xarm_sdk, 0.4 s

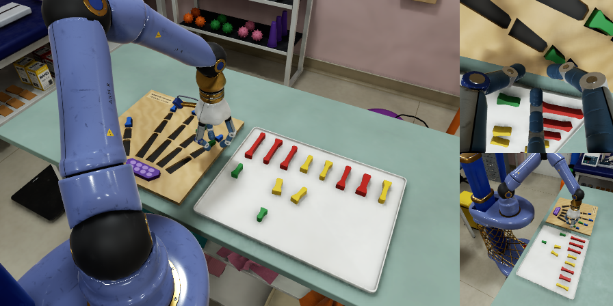R 509 103 55, 0 0 -100, 97 -24 0, 31, tips 0 -24 147, 20 12 147, -20 11 147. Base. Camera -113 -287 741, 62 34 -71, 48 -88 -1
arm.set_servo_cartesian([509.4, 103.0, 54.6, 179.8, -0.3, 76.1])
arm.set_gripper_position(185)
arm.move_thumb(0.0, -24.1, 146.8)
arm.move_index(20.2, 11.6, 146.9)
arm.move_middle(-20.0, 11.5, 147.0)
base.move(0.0, 0.0, 0.0)

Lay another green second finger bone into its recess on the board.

arm.set_servo_cartesian([471.0, 30.0, 52.2, 179.9, -0.3, 87.4])
arm.set_gripper_position(194)
arm.move_thumb(0.0, -24.2, 146.8)
arm.move_index(20.6, 12.3, 147.1)
arm.move_middle(-20.8, 12.4, 146.9)
base.move(0.1, 0.2, 0.0)
